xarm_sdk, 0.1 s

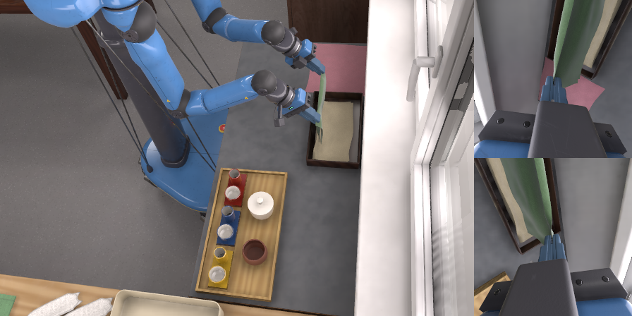R 557 -225 175, 66 0 -75, 75 0 66, 2. L 559 -25 175, 66 0 -75, -75 0 -66, 2. Base. Camera 645 -1162 1479, -20 50 -84, 98 16 -14
right.set_servo_cartesian([557.0, -224.7, 174.7, 138.5, -0.1, 90.1])
right.set_gripper_position(18)
left.set_servo_cartesian([558.6, -24.7, 175.3, -138.8, -0.2, -90.1])
left.set_gripper_position(20)
base.move(0.0, 0.0, 0.0)

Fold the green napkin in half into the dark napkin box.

right.set_servo_cartesian([578.3, -240.8, 170.9, 137.7, -0.2, 89.6])
right.set_gripper_position(31)
left.set_servo_cartesian([579.8, -40.7, 171.2, -138.0, -0.1, -90.1])
left.set_gripper_position(38)
